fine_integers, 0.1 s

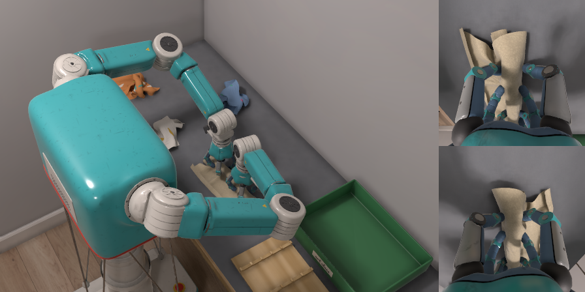R 404 -111 30, 0 2 -100, -71 70 1, 39, tips 0 -25 122, 28 0 122, 0 27 122, -24 0 122. L 398 9 32, 0 -1 -100, 71 71 -1, 45, tips 0 32 123, 26 0 122, 0 -26 122, -27 0 123. Base. Camera -270 -937 1484, 37 53 -76, 83 -55 2
40381,-11060,3037,-12140,28923,272,3869,0,-2485,12250,2817,0,12224,0,2724,12220,-2405,0,12181,39787,891,3208,11993,29024,-183,4470,0,3181,12269,2609,0,12241,0,-2629,12221,-2685,0,12288,0,0,0

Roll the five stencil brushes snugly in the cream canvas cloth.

40337,-11004,3246,-12157,28921,280,4126,0,-2489,12290,3051,0,12267,0,2956,12257,-2635,0,12272,39769,922,3446,12010,29022,-183,4908,0,3136,12279,3164,0,12284,0,-3163,12293,-3217,0,12281,18,-1,0
